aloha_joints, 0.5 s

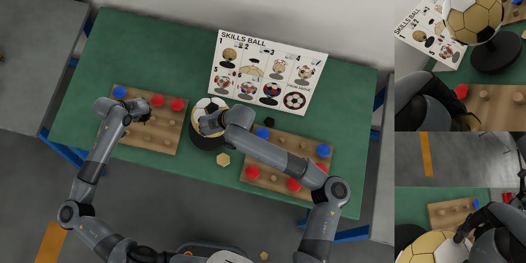R joints 75 37 -57 99 83 -68 -50, 584 78 1028, 49 0 -87, -37 90 -21, 22, tips 17 20 124, 26 73 125, 6 43 75, -13 40 66. L joints 29 63 -17 94 87 -71 -31, 607 343 928, 1 1 -100, -64 76 0, 0, tips 17 -39 123, 24 -53 125, 6 -56 125, -14 -42 56. Torso joints 627. Base. Camera 103 66 2334, 32 4 -95, 13 -99 0
[0.502, 1.103, -0.291, 1.637, 1.510, -1.244, -0.545, 0.00, 0.017, -0.039, 0.123, 0.024, -0.053, 0.125, 0.006, -0.056, 0.125, -0.014, -0.042, 0.056, 1.307, 0.641, -0.988, 1.732, 1.452, -1.192, -0.865, 0.23, 0.017, 0.020, 0.124, 0.026, 0.073, 0.125, 0.006, 0.043, 0.075, -0.013, 0.040, 0.066, 0.627, 0.000, 0.000, 0.000]

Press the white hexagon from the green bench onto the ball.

[0.505, 1.100, -0.294, 1.632, 1.508, -1.244, -0.547, 0.00, 0.018, -0.047, 0.121, 0.024, -0.047, 0.122, 0.006, -0.054, 0.124, -0.013, -0.042, 0.056, 1.233, 0.716, -0.997, 1.859, 1.346, -1.052, -0.900, 0.23, 0.017, 0.020, 0.124, 0.026, 0.074, 0.125, 0.006, 0.043, 0.075, -0.013, 0.040, 0.066, 0.628, 0.000, 0.000, 0.000]
